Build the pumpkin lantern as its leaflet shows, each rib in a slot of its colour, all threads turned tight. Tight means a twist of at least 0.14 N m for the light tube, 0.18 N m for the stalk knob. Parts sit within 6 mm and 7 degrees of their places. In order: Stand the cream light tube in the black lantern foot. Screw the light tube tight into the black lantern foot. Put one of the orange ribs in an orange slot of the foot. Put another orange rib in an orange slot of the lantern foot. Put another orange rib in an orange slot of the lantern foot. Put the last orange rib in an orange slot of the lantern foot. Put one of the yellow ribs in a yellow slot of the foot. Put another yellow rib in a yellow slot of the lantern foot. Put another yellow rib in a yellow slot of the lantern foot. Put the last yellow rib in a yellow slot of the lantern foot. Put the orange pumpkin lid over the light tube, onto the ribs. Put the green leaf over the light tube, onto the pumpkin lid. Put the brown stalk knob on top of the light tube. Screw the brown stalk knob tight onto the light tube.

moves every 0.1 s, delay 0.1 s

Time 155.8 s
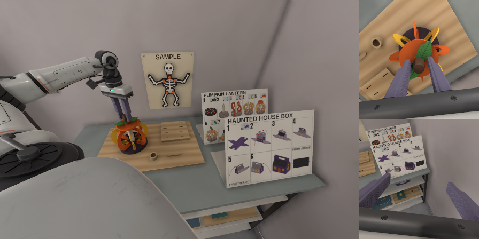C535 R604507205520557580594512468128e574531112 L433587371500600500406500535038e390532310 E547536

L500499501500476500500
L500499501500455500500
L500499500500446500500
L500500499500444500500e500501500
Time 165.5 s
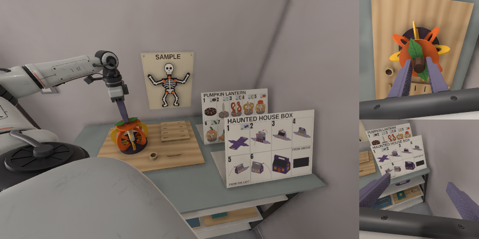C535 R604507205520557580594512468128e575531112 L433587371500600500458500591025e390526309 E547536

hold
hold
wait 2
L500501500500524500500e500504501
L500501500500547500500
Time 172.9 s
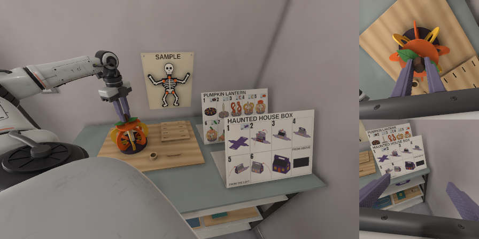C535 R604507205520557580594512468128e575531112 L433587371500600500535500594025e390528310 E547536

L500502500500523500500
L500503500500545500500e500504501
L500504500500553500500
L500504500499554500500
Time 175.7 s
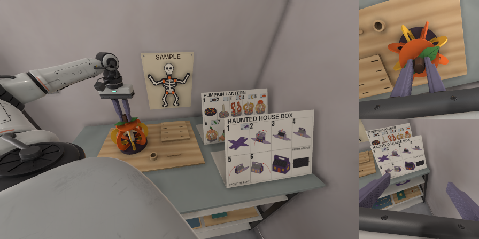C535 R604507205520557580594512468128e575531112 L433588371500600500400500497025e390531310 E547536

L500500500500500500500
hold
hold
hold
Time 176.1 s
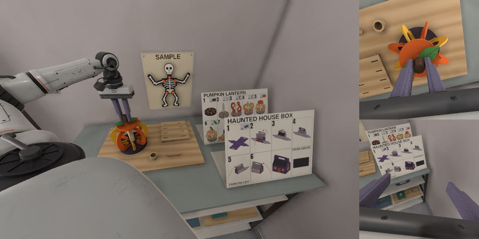C535 R604507205520557580594512468128e575531112 L433588371500600500400500497025e390531310 E547536

L500500500500500500520
hold
hold
hold
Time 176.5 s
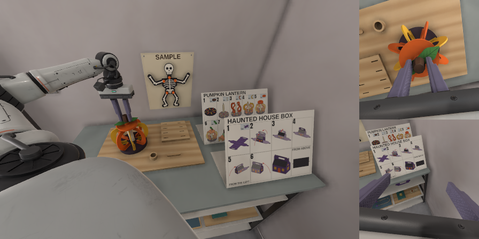C535 R604507205520557580594512468128e575531112 L433588371500600500400500497045e390531310 E547536

L500499500
L500482500500501500500
L499462499501501500500
L497458493507501498500e492491485
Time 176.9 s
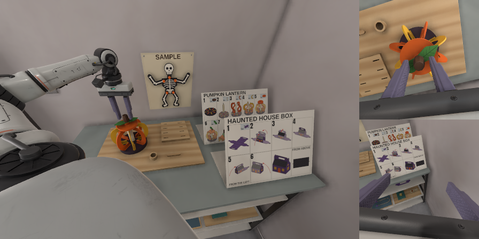C535 R604507205520557580594512468128e575531112 L433582371500600500400500498045e390531310 E547536

L495466484515500495500
L492474477520500493500
L492479476522500492500
L493481477522500493500e481524437
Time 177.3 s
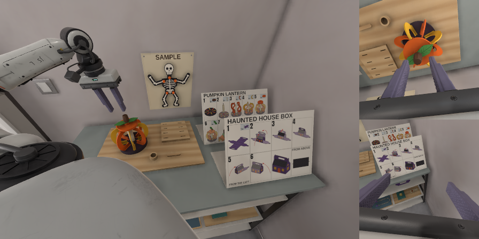C535 R604507205520557580594512468128e574531112 L430568363509595528400509499045e381530288 E547536

L494482478521500493500e488534443
L496488485513500495500
hold
L500500500500501500500
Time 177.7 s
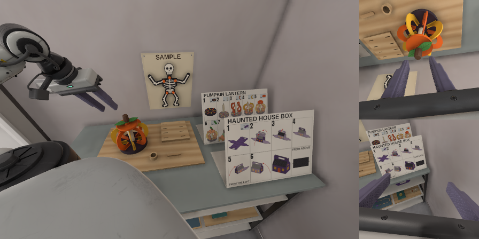C535 R604507205520557580594512468128e575531113 L428562356515587548401516502045e377539272 E547536

hold
hold
hold
hold
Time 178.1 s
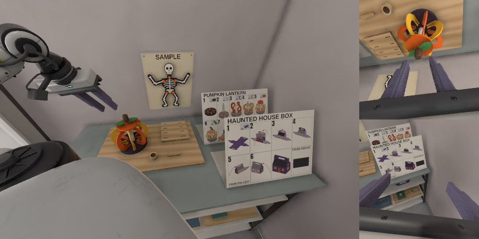C535 R604507205520557580594512468128e575531112 L428562356515587547401516503045e377539272 E547536

hold
hold
hold
hold
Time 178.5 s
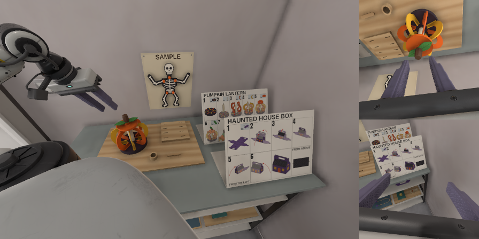C535 R604507205520557580594512468128e575531112 L428562356515587547401516502045e377539272 E547536

hold
hold
hold
hold
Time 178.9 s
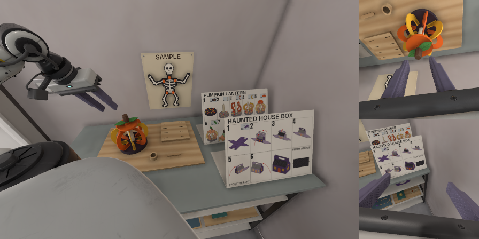C535 R604507205520557580594512468128e575531112 L428562356515587547401516502045e377539272 E547536

done
